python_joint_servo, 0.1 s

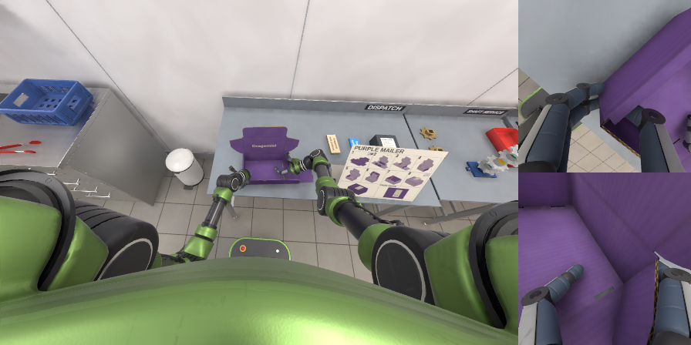R joints 5 26 37 50 -88 -27, 608 -81 28, 48 71 -51, 88 -37 32, 63, tips 0 -39 145, 12 42 146, -12 40 147. L joints -13 -12 99 23 -42 137, 464 111 31, 20 2 -98, 73 -67 14, 1, tips 0 10 143, 12 -9 144, -12 -7 143. Torso joints 731. Base. Camera 91 4 916, 44 3 -90, 7 -100 0
right.servo_j([0.095, 0.451, 0.648, 0.866, -1.540, -0.467])
right.gripper.move(0.063)
right.move_thumb(0.000, -0.039, 0.145)
right.move_index(0.012, 0.042, 0.146)
right.move_middle(-0.012, 0.040, 0.147)
left.servo_j([-0.228, -0.216, 1.723, 0.405, -0.730, 2.392])
left.gripper.move(0.001)
left.move_thumb(0.000, 0.010, 0.143)
left.move_index(0.012, -0.009, 0.144)
left.move_middle(-0.012, -0.007, 0.143)
torso.move(0.731)
base.move(0.000, 0.000, 0.000)

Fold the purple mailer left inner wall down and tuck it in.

right.servo_j([0.088, 0.435, 0.659, 0.849, -1.505, -0.471])
right.gripper.move(0.049)
right.move_thumb(0.000, -0.038, 0.145)
right.move_index(0.012, 0.037, 0.146)
right.move_middle(-0.012, 0.037, 0.146)
left.servo_j([-0.225, -0.213, 1.721, 0.407, -0.730, 2.390])
left.gripper.move(0.000)
left.move_thumb(0.000, -0.007, 0.135)
left.move_index(0.012, 0.007, 0.137)
left.move_middle(-0.012, 0.004, 0.139)
torso.move(0.730)
